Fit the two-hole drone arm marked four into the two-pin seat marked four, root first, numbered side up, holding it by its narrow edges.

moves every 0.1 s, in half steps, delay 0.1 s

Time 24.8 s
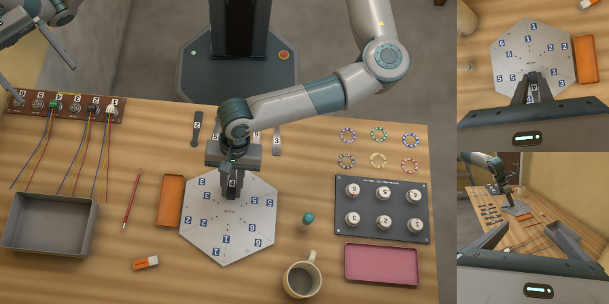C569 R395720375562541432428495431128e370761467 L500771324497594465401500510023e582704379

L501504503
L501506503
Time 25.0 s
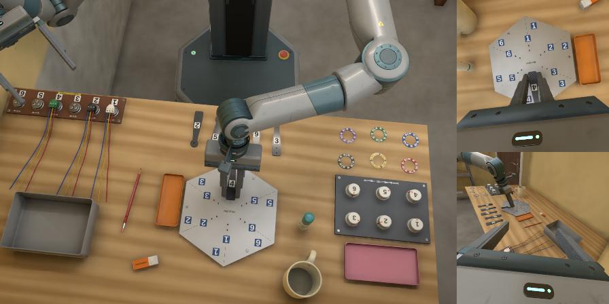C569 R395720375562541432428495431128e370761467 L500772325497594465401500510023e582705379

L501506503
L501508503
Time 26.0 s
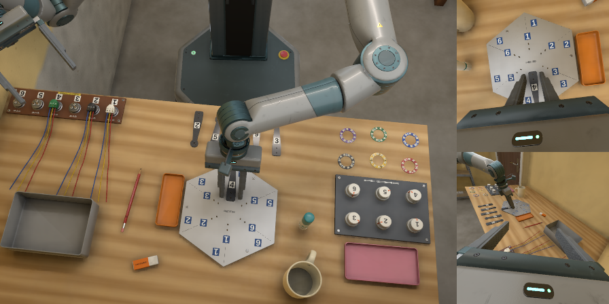C569 R395720375562541432428495431128e370761467 L501774325497594465401500510040e582706379

hold
L502498501
L501486503
L501470503
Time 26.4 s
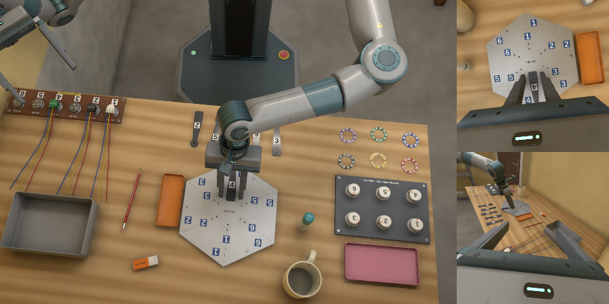C569 R395720375562541432428495431128e370761467 L501774325497594465401500510040e582706379

L502442507
L504422512
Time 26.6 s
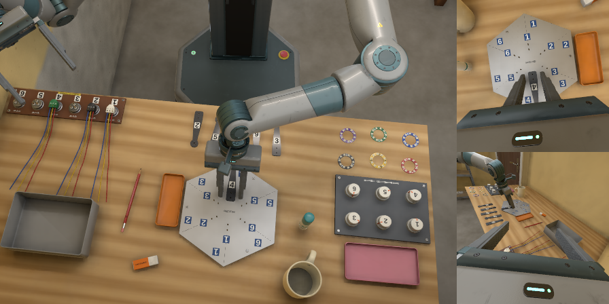C569 R395720375562541432427496431128e370761467 L500772325497594465401500510040e582705379

L504408518
L504410523
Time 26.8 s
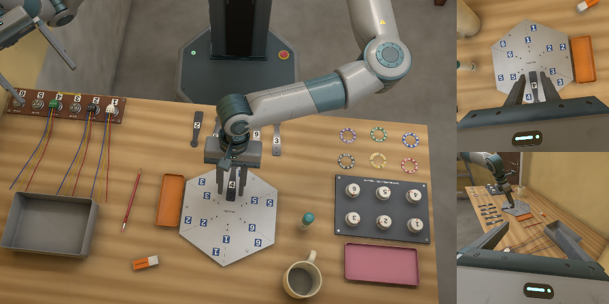C569 R395720375562541432428496431128e370761467 L500766325497594465401500510040e582701379

L504422523
L503440520e503458499
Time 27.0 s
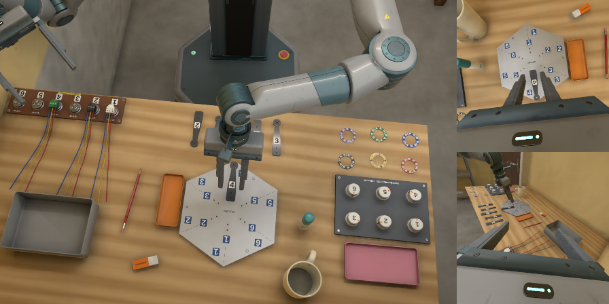C569 R395720375562541432428495431128e370761467 L501757327496594465401500510040e583697379

L501464513e496474499
L502482507
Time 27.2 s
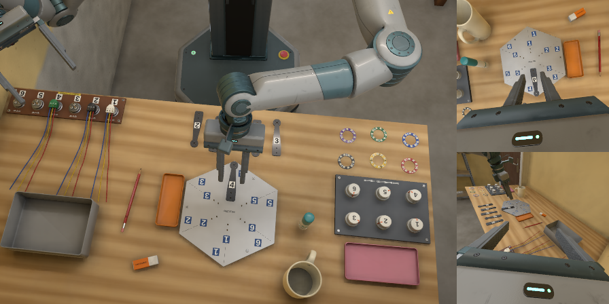C569 R395720375562541432428495431128e370761467 L501752329497594465401500510040e584693379

hold
hold
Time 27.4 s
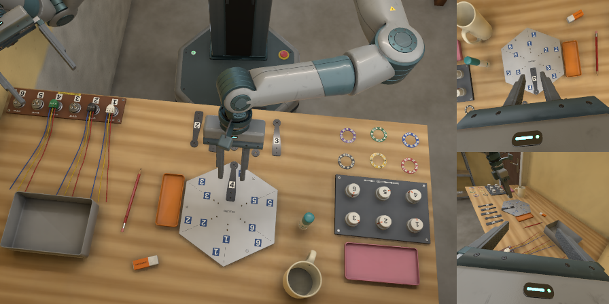C569 R395720375562541432428495431128e370761467 L501750330497594465401500510040e584691379

hold
hold
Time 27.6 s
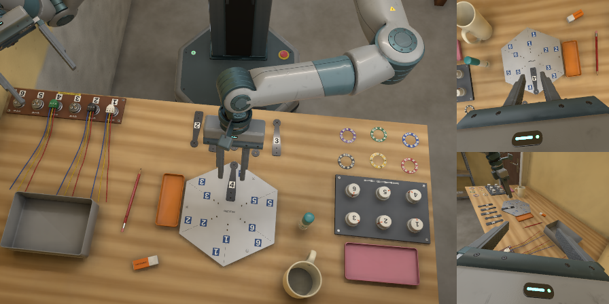C569 R395720375562541432428496431128e370761467 L501750330497594465401500510040e584691379

hold
hold
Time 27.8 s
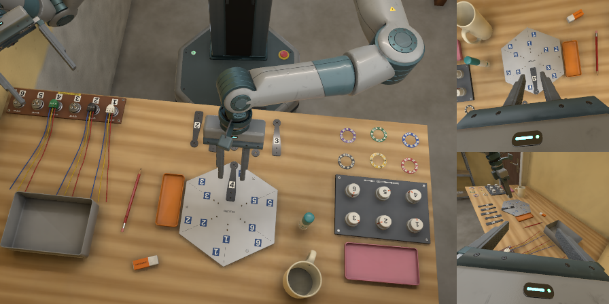C569 R395720375562541432428496431128e370761467 L501750330497594465401500510040e584691379

hold
hold
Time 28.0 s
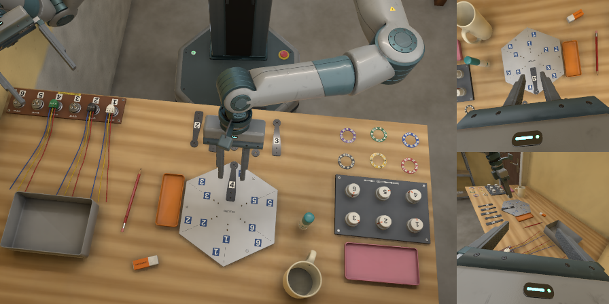C569 R395720375562541432428495431128e370761467 L501750330497594465401500510040e584691379

hold
hold
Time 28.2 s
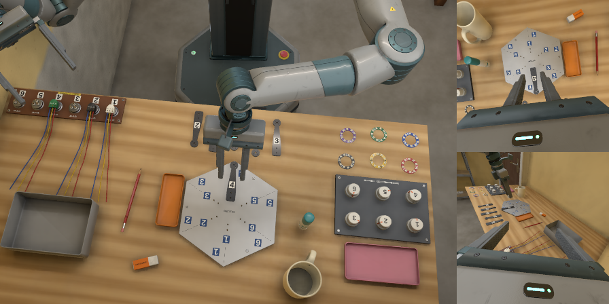C569 R395720375562541432428495431128e370761467 L501750330497594465401500510040e584691379

done
